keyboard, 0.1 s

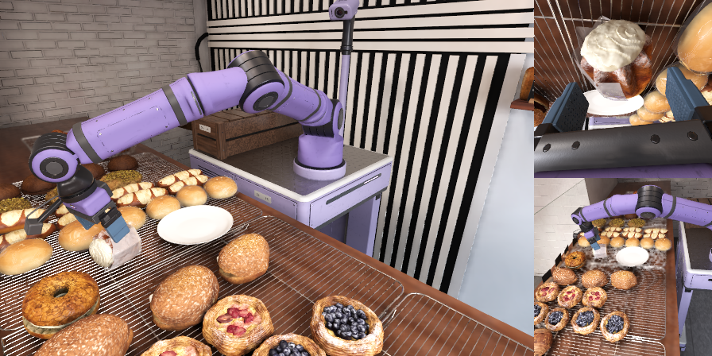R -360 377 622, 17 95 27, -86 0 52, 94. Camera 1400, 0 39 92, 100 1 0

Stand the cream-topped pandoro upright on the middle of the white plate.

-
